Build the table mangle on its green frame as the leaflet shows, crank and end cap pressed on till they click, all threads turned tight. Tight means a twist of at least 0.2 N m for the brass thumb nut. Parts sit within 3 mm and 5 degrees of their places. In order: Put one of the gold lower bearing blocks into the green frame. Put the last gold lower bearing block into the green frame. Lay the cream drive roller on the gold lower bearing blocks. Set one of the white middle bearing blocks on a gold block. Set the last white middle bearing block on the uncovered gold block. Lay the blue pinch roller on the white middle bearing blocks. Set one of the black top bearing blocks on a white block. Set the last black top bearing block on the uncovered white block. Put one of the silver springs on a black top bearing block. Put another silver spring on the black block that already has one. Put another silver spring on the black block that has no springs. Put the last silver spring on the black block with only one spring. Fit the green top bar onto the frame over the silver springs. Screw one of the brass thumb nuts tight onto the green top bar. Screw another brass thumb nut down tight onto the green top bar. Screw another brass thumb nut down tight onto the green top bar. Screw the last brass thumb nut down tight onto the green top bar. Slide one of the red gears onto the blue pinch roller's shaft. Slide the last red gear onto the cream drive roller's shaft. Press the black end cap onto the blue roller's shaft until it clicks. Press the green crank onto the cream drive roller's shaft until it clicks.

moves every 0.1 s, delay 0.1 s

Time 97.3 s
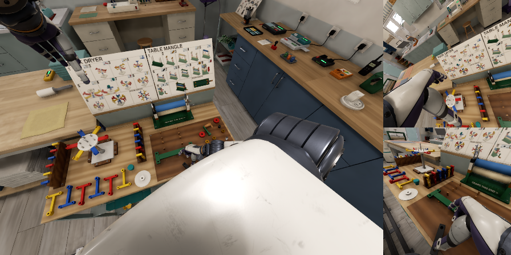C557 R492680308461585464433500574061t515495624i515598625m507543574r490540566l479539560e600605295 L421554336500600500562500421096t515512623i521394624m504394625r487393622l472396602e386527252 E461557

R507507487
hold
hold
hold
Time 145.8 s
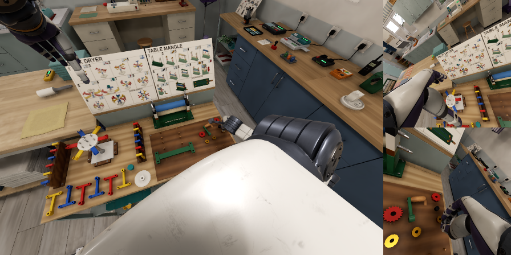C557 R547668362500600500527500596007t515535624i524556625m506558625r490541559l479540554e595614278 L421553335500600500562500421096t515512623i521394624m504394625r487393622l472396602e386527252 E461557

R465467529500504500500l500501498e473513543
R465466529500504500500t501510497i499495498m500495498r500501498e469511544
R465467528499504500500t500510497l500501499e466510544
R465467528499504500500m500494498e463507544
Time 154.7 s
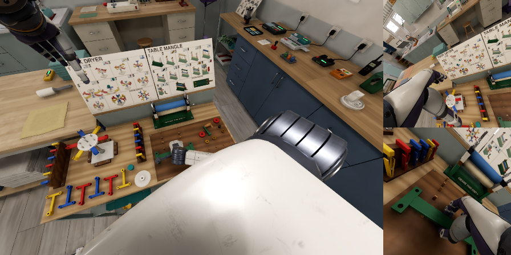C557 R474691327500600500470500595030t515525625i524569626m506569626r490540566l479539559e563630286 L421553335500600500562500421096t515512623i521394624m504394625r487393622l472396602e386527252 E461557

Rt501508498i499496499m500497498r500500499l500500499
Rt501516496i498493498m500494497r500500497l500500497
Rt502521494i498490497m500491496
Rt502519495r500500497l501501497
R500493501t502519495i499489497m499490497r500500497l501501498
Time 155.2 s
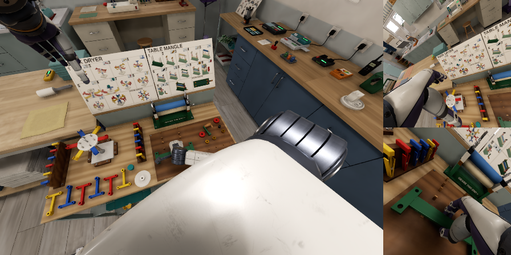C557 R474691327500600500470500595027t515526624i523568626m506568625r490540563l479539557e563630286 L421553335500600500562500421096t515512623i521394624m504394625r487393622l472396602e386527252 E461557

R500481501l501501498
R499469507r500500497l500500498e503497510
R498461515t502520494l500500498e501496517
R497458525m500491497r500501497l500500498e497496522
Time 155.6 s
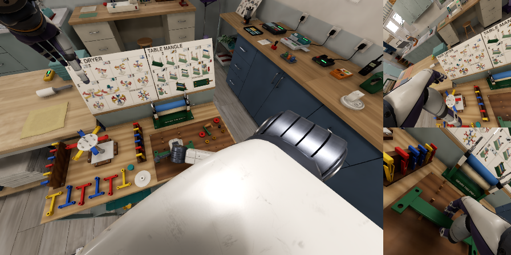C557 R474684328500600500470500595027t515526624i524568625m506568625r490540560l479540554e563630288 L421553335500600500562500421096t515512623i521394624m504394625r487393622l472396602e386527252 E461557

R497460533e494495524
R496461538r500501498l500501498e491494527
R496461540e489493529
R496461540e488492529
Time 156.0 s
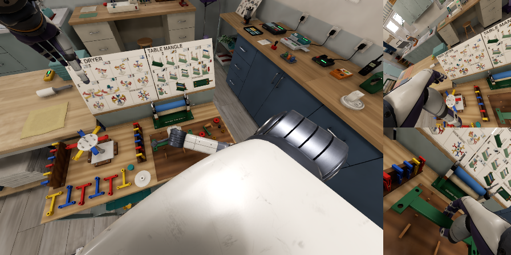C557 R472666343500600500470500595027t515526624i524568625m506568625r490541557l478541552e560627301 L421553335500600500562500421096t515512623i521394624m504394625r487393622l472396602e386527252 E461557

R496460539r499501499l500501499e487491529
R496461539e486489529
R496461539e485488529
R496461539r500502499e484486529
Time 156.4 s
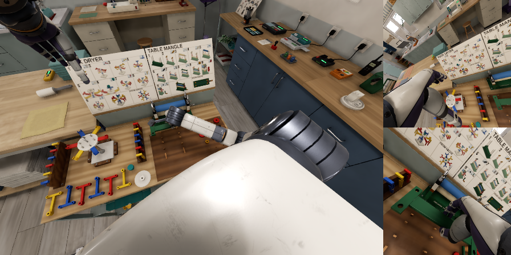C557 R471652358500600500470500595027t515526624i524568625m506568625r490542556l478542551e556624310 L421553335500600500562500421096t515512623i521394624m504394625r487393622l472396602e386527252 E461557

R496461539e483485529
R496464540e483484528
R495468543e482482527
R493480547e482482524
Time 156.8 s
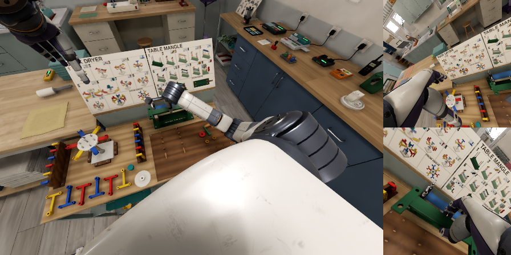C557 R469634377500600499470501595027t515526624i524568625m506568625r490543556l478542551e547616325 L421553335500600500562500421096t515512623i521394624m504394625r487393622l472396602e386527252 E461557

R492496549
R492509542
R493513531
R496511518
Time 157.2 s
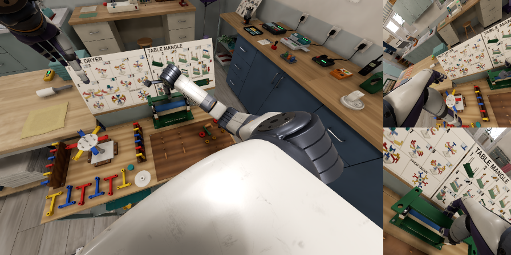C557 R467633394500600499470501595027t515526624i524568625m506568625r490543556l478542551e542611330 L421553335500600500562500421096t515512623i521394624m504394625r487393622l472396602e386527252 E461557

R498505506
R500501500
hold
hold
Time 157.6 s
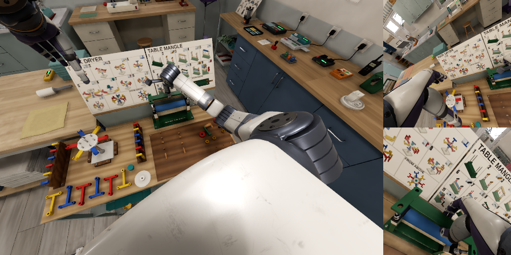C557 R466636399500600499470501595027t515526624i524568625m506568625r490543556l478542551e540610331 L421553335500600500562500421096t515512623i521394624m504394625r487393622l472396602e386527252 E461557

hold
R500503499
R500506498
R500507498
